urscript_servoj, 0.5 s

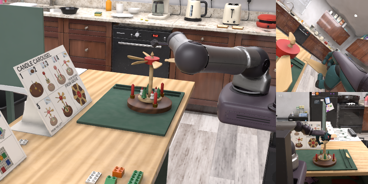R joints -62 79 -94 130 40 27 41, 375 -218 245, -1 -48 -88, 9 -88 48, 21, tips 17 22 107, 17 70 108, 7 45 63, -10 43 56, -22 42 51. Torso joints 779. Base. Camera -16 1450 689, 31 -89 -33, -94 -35 4
servoj([-1.0766, 1.3827, -1.6338, 2.2734, 0.6969, 0.4728, 0.7169])
rq_move(199)
set_thumb([0.017, 0.022, 0.107])
set_index([0.017, 0.070, 0.108])
set_middle([0.007, 0.045, 0.063])
set_ring([-0.010, 0.043, 0.056])
set_little([-0.022, 0.042, 0.051])
set_torso([0.779])
set_base([0.000, 0.000, 0.0000])

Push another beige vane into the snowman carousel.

servoj([-1.0555, 1.4155, -1.6060, 2.2306, 0.7028, 0.4810, 0.7443])
rq_move(239)
set_thumb([0.016, 0.033, 0.103])
set_index([0.019, 0.058, 0.103])
set_ring([-0.011, 0.043, 0.056])
set_little([-0.021, 0.041, 0.052])
